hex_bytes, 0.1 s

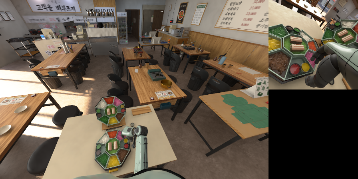R -62 867 341, 0 100 -1, -86 1 51, 57, tips 19 18 149, 31 94 150, 8 95 150, -13 48 79. Base. Head 38 40. Camera 1764, 0 64 77, 100 0 0

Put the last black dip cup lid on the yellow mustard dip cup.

7818417F680280E94F7F9800800800800800800800800800800800800800800800800800
